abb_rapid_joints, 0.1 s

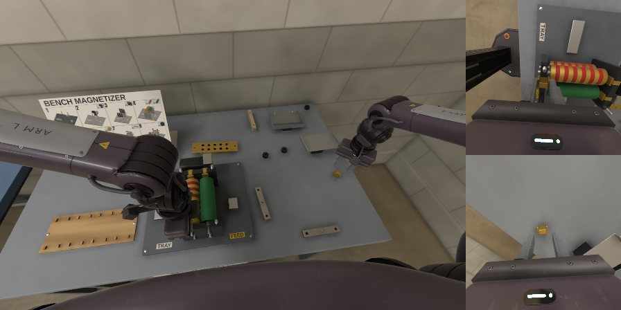R joints 94 65 -125 77 -59 9 -36, 471 -481 884, 0 1 -100, 64 77 1, 37. L joints 106 30 -114 136 -69 -2 -77, 293 94 987, 0 -1 -100, 100 1 0, 25. Torso joints 809. Base. Camera 129 -11 1510, 58 -7 -81, -12 -99 0
T_ROB_R: MoveAbsJ [94.0,64.6,-124.9,76.7,-59.3,8.8,-36.5], vmax, fine, tool0;
T_ROB_R: g_MoveTo 36.5;
T_ROB_L: MoveAbsJ [105.8,30.2,-114.4,135.6,-68.6,-1.9,-77.3], vmax, fine, tool0;
T_ROB_L: g_MoveTo 24.7;
Set_torso [809.0];
Set_base [0.0,0.0,0.0];

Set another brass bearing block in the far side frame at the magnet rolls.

T_ROB_L: MoveAbsJ [105.6,30.2,-114.6,135.5,-68.5,-2.2,-77.5], vmax, fine, tool0;
T_ROB_L: g_MoveTo 19.9;
Set_base [0.2,-0.2,0.0];
